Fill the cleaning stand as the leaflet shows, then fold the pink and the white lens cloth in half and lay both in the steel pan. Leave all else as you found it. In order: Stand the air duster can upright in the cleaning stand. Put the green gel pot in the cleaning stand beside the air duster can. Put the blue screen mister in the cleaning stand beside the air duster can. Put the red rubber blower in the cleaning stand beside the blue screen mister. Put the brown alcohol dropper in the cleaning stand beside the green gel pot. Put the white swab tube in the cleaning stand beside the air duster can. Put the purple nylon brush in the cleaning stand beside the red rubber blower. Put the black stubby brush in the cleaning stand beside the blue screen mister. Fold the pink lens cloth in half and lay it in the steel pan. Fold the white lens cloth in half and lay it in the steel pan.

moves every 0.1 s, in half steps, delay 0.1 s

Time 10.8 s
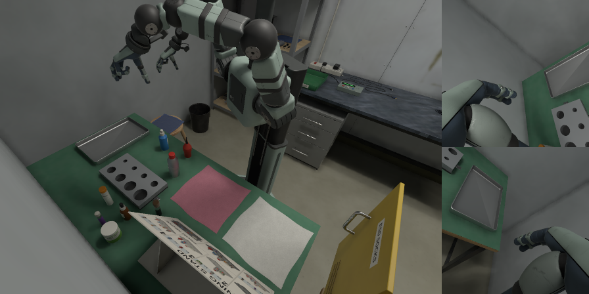C543 R429630542501600499408500460081t513489603i520589604m505590605r491534556e489538519 L429582414500600500598500479081t513511603i520411604m505411605r492466555e526543391

B533469492
B528474494
B522479496
B516485497
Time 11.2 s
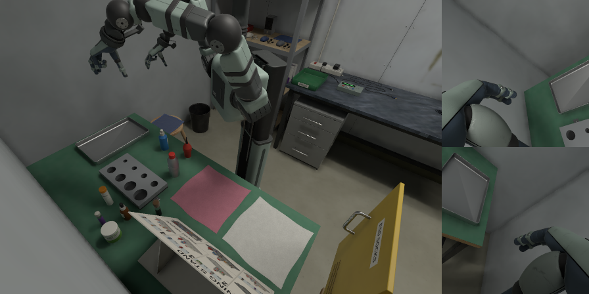C543 R412630552501600499407500462081t513489603i520589604m505590605r491534556e471538527 L409582423500600500597500477081t513511603i520411604m505411605r492466555e505542398

B509491498
hold
hold
hold
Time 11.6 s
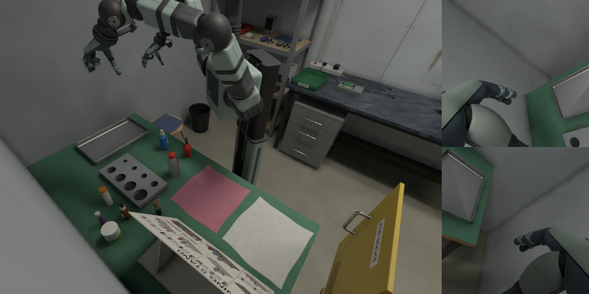C543 R408630554501600499407500463081t513489603i520589604m505590605r491534556e465538530 L405582426500600500597500477081t513511603i520411604m505411605r492466555e499542401

hold
hold
hold
hold
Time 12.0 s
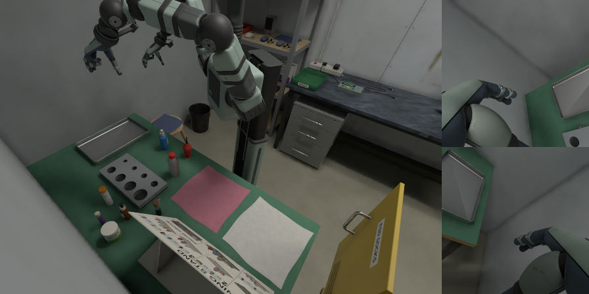C543 R409630554501600499407500463081t513489603i520589604m505590605r491534556e465538530 L406582425500600500597500477081t513511603i520411604m505411605r492466555e498543401

hold
hold
hold
hold
